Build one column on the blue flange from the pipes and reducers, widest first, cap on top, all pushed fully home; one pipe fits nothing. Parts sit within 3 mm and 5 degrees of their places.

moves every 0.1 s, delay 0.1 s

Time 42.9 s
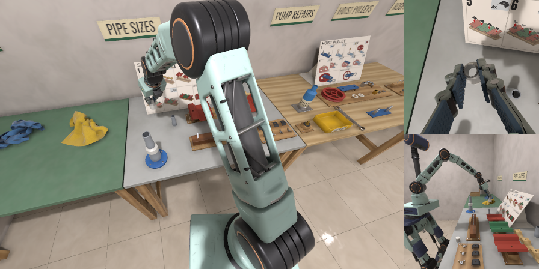C551 R437621407467584543579500562021e503519313

R506470447498496499500
R506472446499496499500
R507475444499497499500
R507478441499497500500
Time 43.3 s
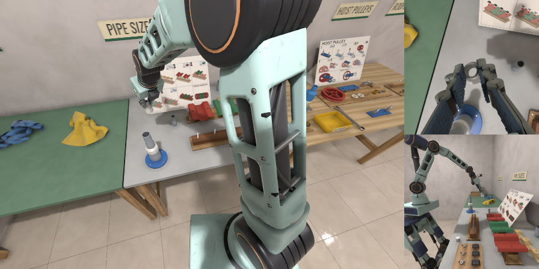C551 R440607385465584541576500565021e511506295

R507485445499496500500
R506492448499496499500
R505500457499497499500
R503506469
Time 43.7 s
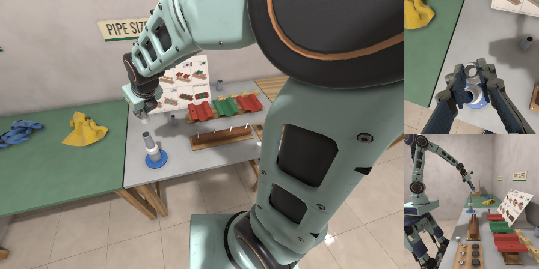C551 R443600361463584539572500569021e521499276

R502510481499499500500
R500510492499499500500
R500507498
R500503500
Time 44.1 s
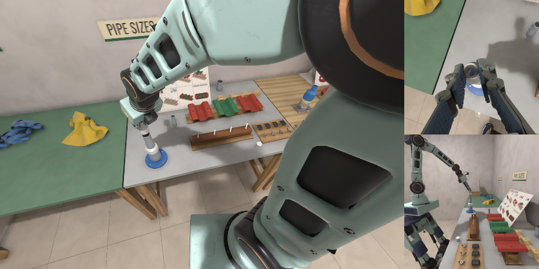C551 R444603352463585538571500570021e523498272

hold
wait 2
R499501500
R499504501
R499506501
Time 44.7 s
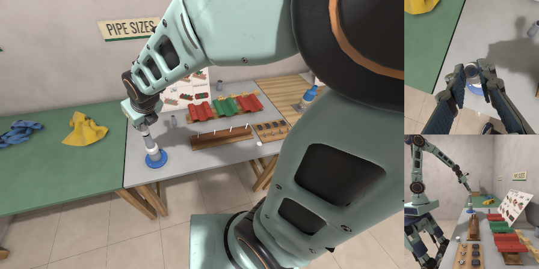C551 R444604351463585537571500570021e523498273

R500506500
R500505500
R500505500
R500506500
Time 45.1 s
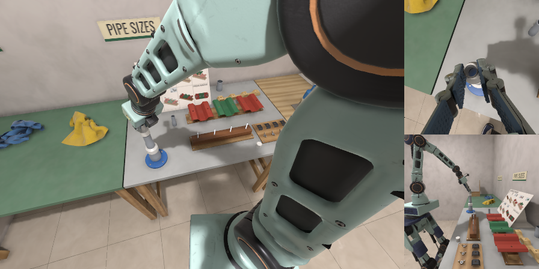C551 R443607352463585538571500570021e522498274

R500506500
R500506500
R500506500
R500506500
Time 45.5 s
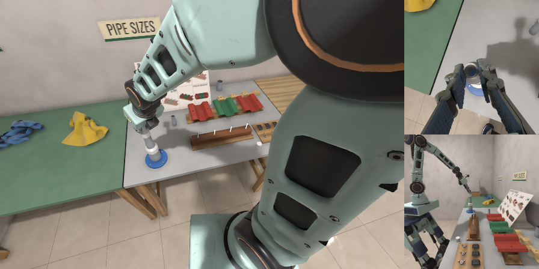C551 R443609352463585537571500570021e521498275

R500506500
R500508500
R500510500
R500509500
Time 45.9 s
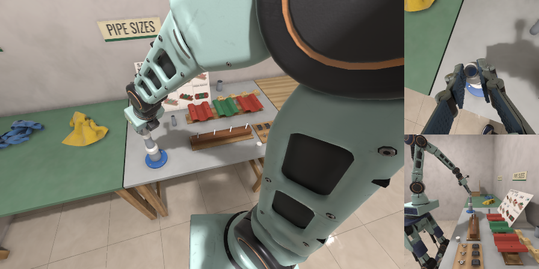C551 R443610352462585538571500570021e520499276

R500509499
R500511499
R500512500
R500514500
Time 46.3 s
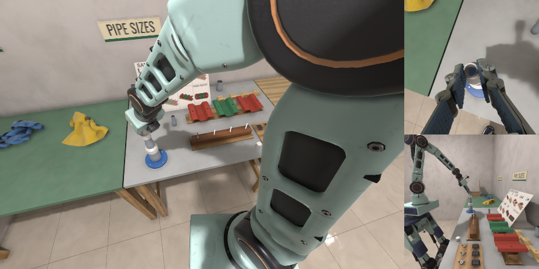C551 R443612352462584538571500570021e519499277

R500515500
R500514499
R501513499
R501515499
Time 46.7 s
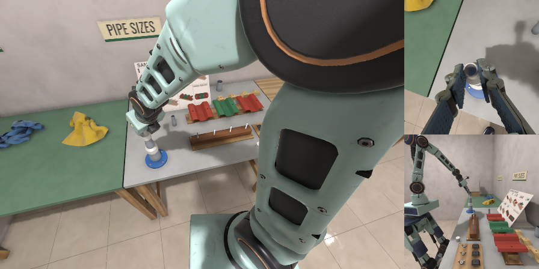C551 R442614352462584539571500570021e518499278

R501517499
R499501501499500499500
R500499500
hold
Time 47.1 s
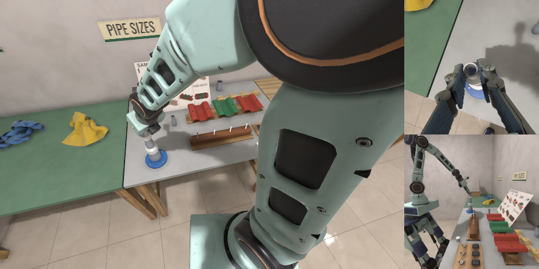C551 R443614352462584539571500570021e519499277

hold
hold
hold
R500498499499500499500
R500496499
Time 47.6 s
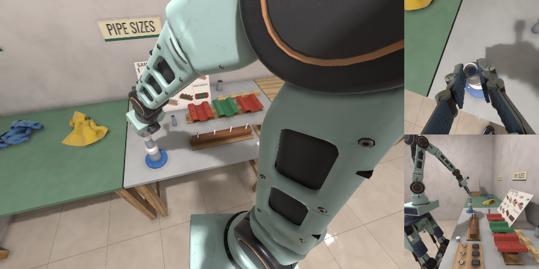C551 R443614352462584538571500570021e519499277

hold
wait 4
R500499499
hold
hold
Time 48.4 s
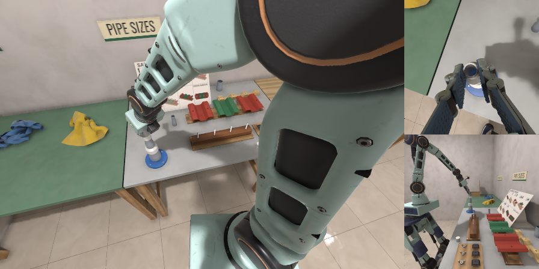C551 R443614352463585537571500570021e519499278

hold
R500500500
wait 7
R500500500500500500529
hold
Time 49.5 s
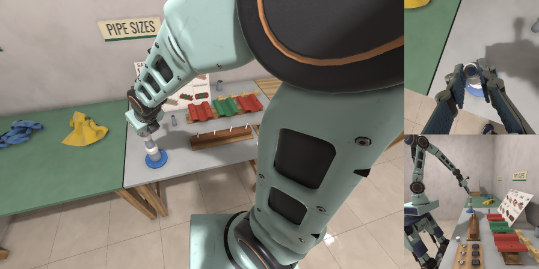C551 R443614352463585537571500570021e518499278

hold
hold
hold
hold
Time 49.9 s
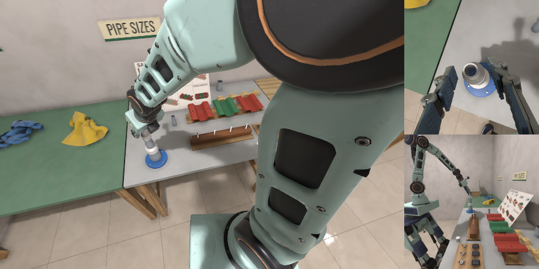C551 R443614352463585537571500570050e518499278

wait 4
Re504500503
hold
Re504500504
R500497499
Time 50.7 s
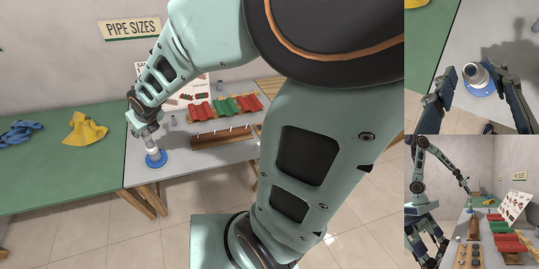C551 R443614352463585537571500570050e519499279

R504491498
R506484494
R510478491
R500500500
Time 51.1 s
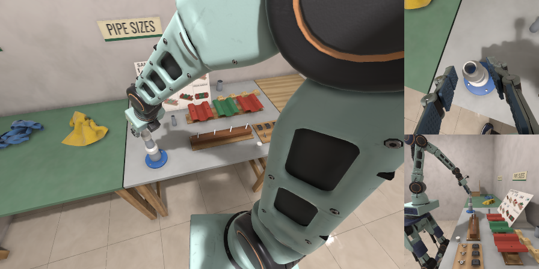C551 R444610351463585537571500570050e522498276

hold
hold
hold
hold
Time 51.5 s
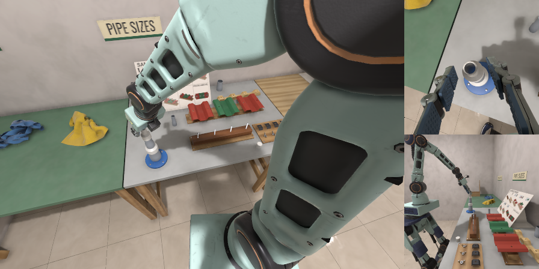C551 R444610351463585537571500570050e523498276

hold
R501500501
R502500501 B500500502
R503500502500501500500 B500500504
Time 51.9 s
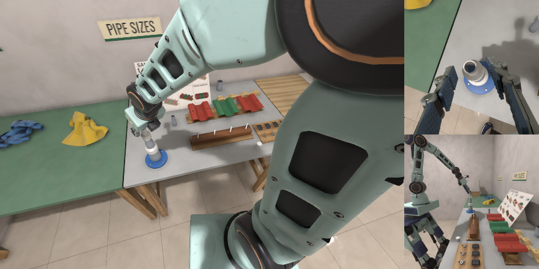C551 R445610351463585537571500570050e523498276

R504500504500502500500 B500500507
R506500505500502500500 B500500508
R507500506500502500500 B500500510
R508500507500502500500 B500500512
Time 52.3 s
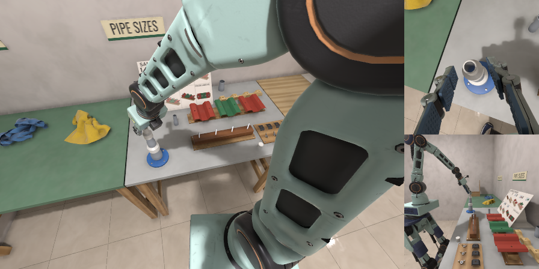C551 R446610352464585538573500569050e523498276

R510500509500503500500 B500500514
R511500510500504500500 B500500516
R512500510500504500500 B500500517
R513500510500503500500 B500500518
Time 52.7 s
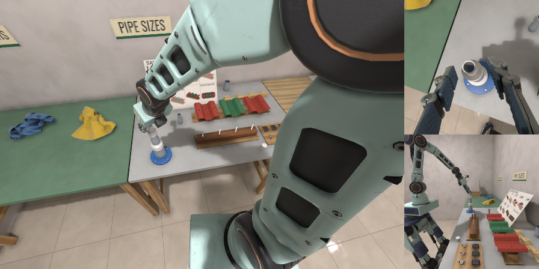C551 R450610356465585540575500566050e523498276

R515500511500504500500 B500500520
R516500512500504500500 B500500521
R516500512500504500500 B500500522
R517500512500505500500 B500500522
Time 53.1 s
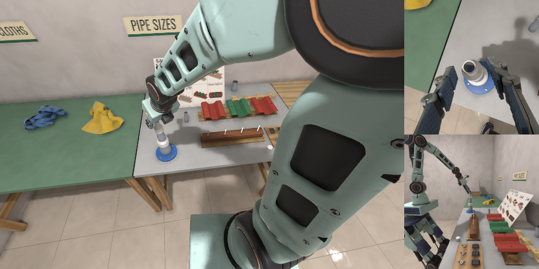C551 R457610361468585541579500561050e524498277

R518500511500505500500 B500500524
R519499511501505500500 B500500524
R519499512501505500500 B500500524
R519500512500505499500 B500500524
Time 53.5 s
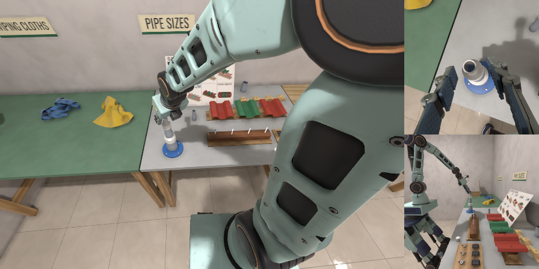C551 R464610366470585544583500556050e525498276

R519500511500505499500 B500500523
R519500510500505500500 B500500523
R519500509500505500500 B500500524
R518500509500504500500 B500500523
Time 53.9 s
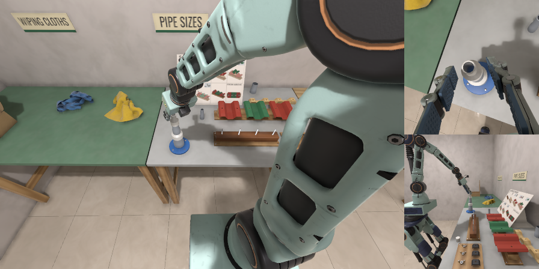C551 R473610370474585546587500549050e526498277

R517500509500504500500 B500500521
R518500508500505500500 B500500521
R517500507500504500500 B500500520
R515500506500503500500 B500500518
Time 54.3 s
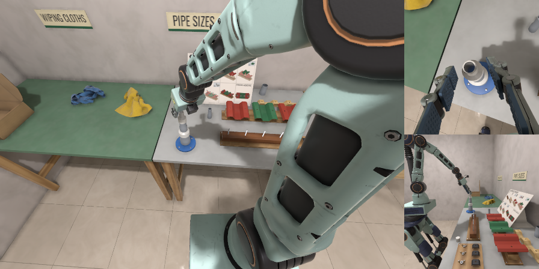C551 R480610374477585547590500543050e527498277

R514500506500503500500 B500500516
R513500505500503500500 B500500515
R511500505500503500500 B500500514
R510500504500503499500 B500500512
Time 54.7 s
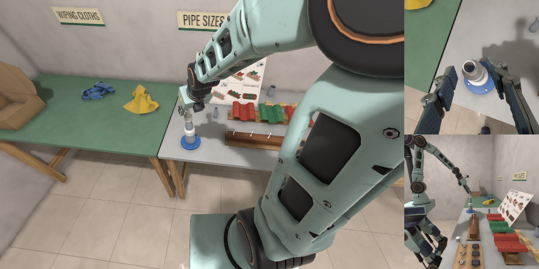C551 R487610377479585548592500539050e528498277

R509500503 B500500510
R507500502500502500500 B500500508
R505500502 B500500506
R503500501 B500500504
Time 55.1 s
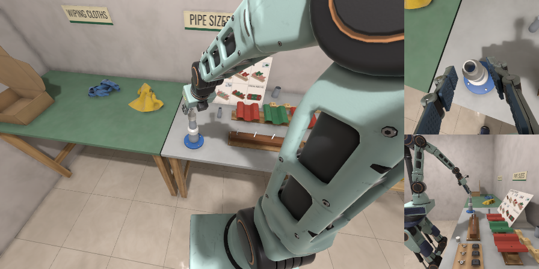C551 R490610378481585549593500536050e528498277

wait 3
R500500500
hold
hold
R501495497
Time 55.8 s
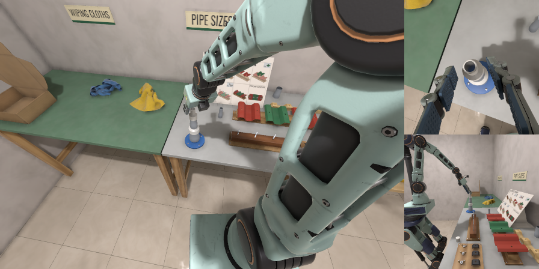C551 R491610378481585549593500536050e529498277

R502490494
R505481490
R500500500500500500497
hold
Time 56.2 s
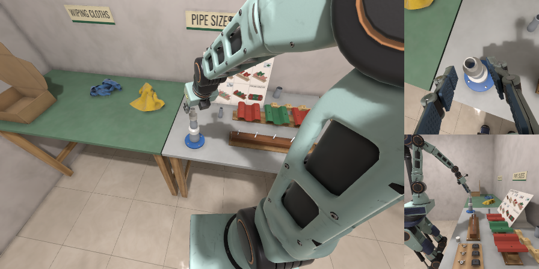C551 R492606376481585549593500535050e530497272

hold
hold
hold
hold
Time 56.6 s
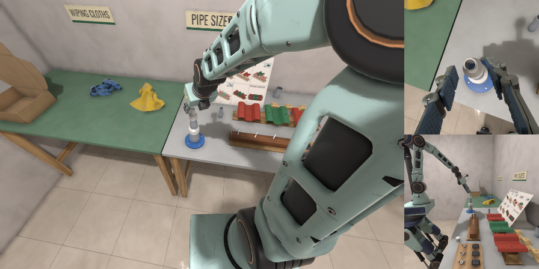C551 R492608377481585549593500535047e529498275

R500500501
R500500502 B498500500
R500500504 B496500500
R500500505 B495500500
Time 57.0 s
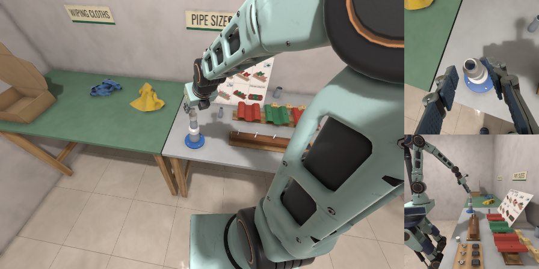C551 R492608377481585549593500535047e529498275

R500500506 B494500500
R500500508 B492500500
R500500509 B490500500
R500500511 B489500500
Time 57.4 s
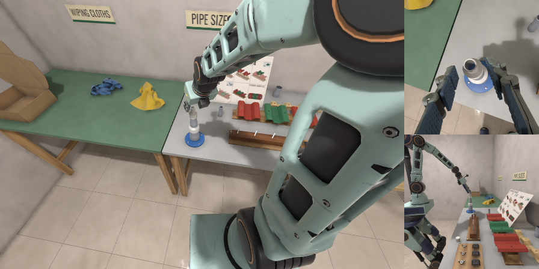C551 R492608380481585549593500535047e529498277

R500500513 B488500500
R500500513 B487500500
R499499514 B486500500
R499499515 B485500500
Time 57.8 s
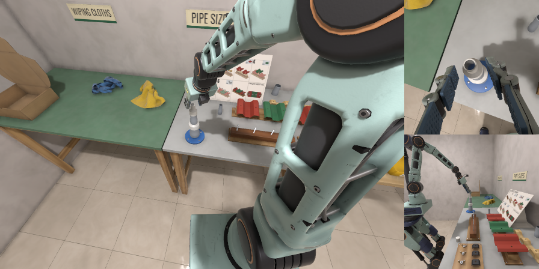C551 R492608385481585549593500536047e528499282

R500500515 B484500500
R500500516 B484500499
R499500516 B484500499
R499500517 B484500500
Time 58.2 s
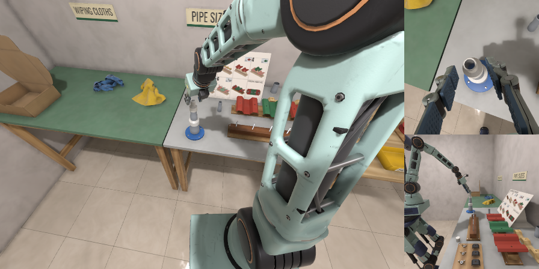C551 R492608392481585549594500535047e528501287

R500500516 B483500500
R500500516 B483500500
R500500515 B484500500
R500500515 B485500500
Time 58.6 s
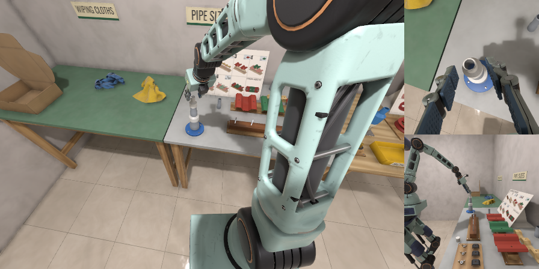C551 R491608399481585549593500536047e527503293

R500500515 B486500500
R500500514 B486500500
R500500513 B487500500
R500499511 B489500500
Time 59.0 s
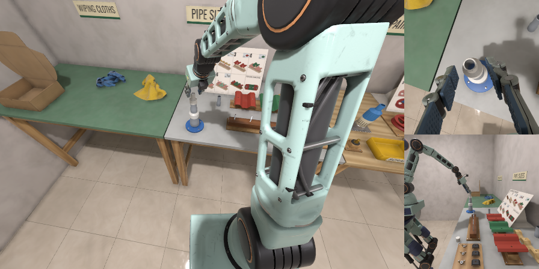C551 R491608406481585549593500536047e527505298

R499500510 B490500500
R499500509 B491500500
R500500507 B492500500
R500499506 B494500500
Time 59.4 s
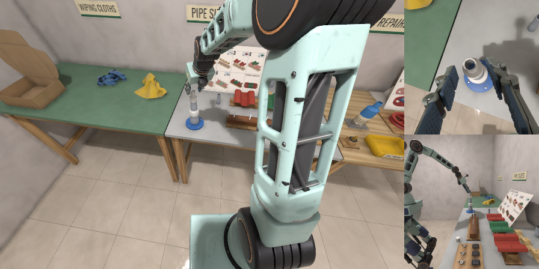C551 R491608410481585549593500536047e527506301

R500500505 B496500500
B497500500
R500500501
hold
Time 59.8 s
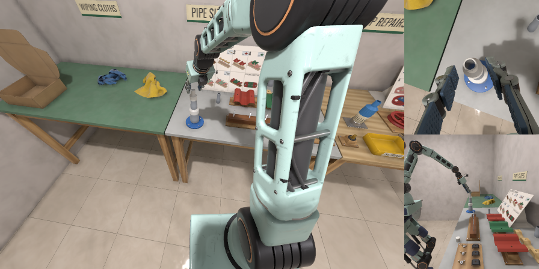C551 R491608412481585549593500536047e527507303

hold
hold
hold
R501496498
R502491495
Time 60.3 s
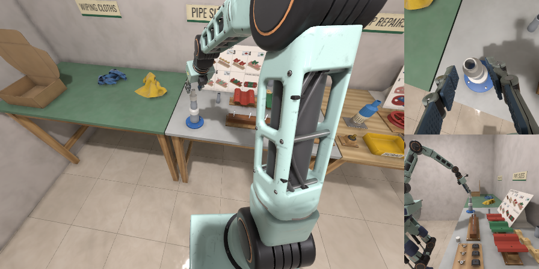C551 R491608412481585549593500535047e527507303

R504483490
R506477489
R511475493500501500500
R516479501500503500500
